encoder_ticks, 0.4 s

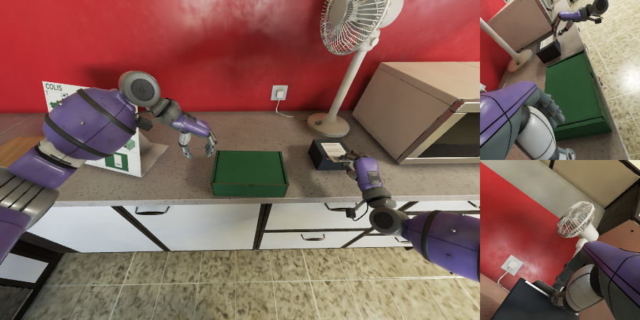R joints 48 73 -74 97 -79 -55 152, 527 -369 973, 88 3 -47, 47 1 88, 0, tips 15 42 124, 21 54 125, 4 55 125, -13 53 121. L joints 76 41 -48 98 82 -83 -25, 492 125 1042, -3 8 -100, -32 94 9, 40, tips 15 -19 124, 21 -74 125, 4 -74 125, -12 -75 122. Torso joints 491. Base. Head 0 46. Camera 134 0 1385, 69 0 -72, 0 -100 0
2589,2875,1205,3156,1144,1426,3779,0,15,42,124,21,54,125,4,55,125,-13,53,121,2917,2517,1503,3166,2984,1105,1762,40,15,-19,124,21,-74,125,4,-74,125,-12,-75,122,491,0,0,2048,2047,2572

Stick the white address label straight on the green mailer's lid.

2581,2987,1227,3300,1205,1425,3734,0,16,54,119,20,46,122,4,51,123,-13,50,121,2917,2517,1503,3166,2984,1105,1761,40,15,-19,124,21,-74,125,4,-74,125,-12,-75,122,491,0,0,2048,2047,2572
